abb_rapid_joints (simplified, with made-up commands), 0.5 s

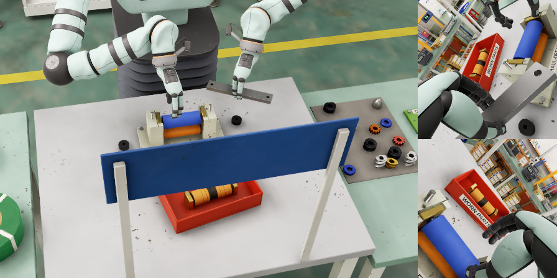R joints 58 33 -50 125 78 -136 118, 441 -56 125, 4 -7 -100, 99 12 3, 45, tips 13 11 104, 18 68 105, 3 69 105. L joints 113 69 -118 138 52 -51 102, 412 136 126, 2 0 -100, -88 48 -2, 25, tips 12 -17 104, 17 -54 106, 4 -55 105. Torso joints 243. Base. Camera 1574 -273 1263, -65 19 -74, 22 97 5
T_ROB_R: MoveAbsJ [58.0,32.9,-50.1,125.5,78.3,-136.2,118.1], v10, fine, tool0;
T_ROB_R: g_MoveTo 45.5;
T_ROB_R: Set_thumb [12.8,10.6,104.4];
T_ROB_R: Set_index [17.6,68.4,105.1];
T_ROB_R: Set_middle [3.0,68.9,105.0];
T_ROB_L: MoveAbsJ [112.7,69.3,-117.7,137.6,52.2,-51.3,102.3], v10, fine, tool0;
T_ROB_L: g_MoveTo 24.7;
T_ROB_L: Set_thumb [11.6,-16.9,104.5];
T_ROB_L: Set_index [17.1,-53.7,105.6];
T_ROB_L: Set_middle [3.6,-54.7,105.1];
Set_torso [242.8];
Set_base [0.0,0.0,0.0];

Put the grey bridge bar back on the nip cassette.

T_ROB_R: MoveAbsJ [46.8,48.6,-37.2,136.0,70.5,-110.7,81.4], v150, fine, tool0;
T_ROB_R: g_MoveTo 45.9;
T_ROB_R: Set_thumb [12.9,10.1,104.5];
T_ROB_R: Set_index [17.6,68.7,105.1];
T_ROB_R: Set_middle [3.0,68.8,105.0];
T_ROB_L: MoveAbsJ [115.3,52.4,-110.7,136.6,58.8,-76.7,135.1], v200, fine, tool0;
T_ROB_L: g_MoveTo 10.2;
T_ROB_L: Set_thumb [15.6,-42.9,96.5];
T_ROB_L: Set_index [16.5,-36.8,99.1];
T_ROB_L: Set_middle [4.1,-46.1,101.9];
Set_base [-0.1,0.0,0.0];
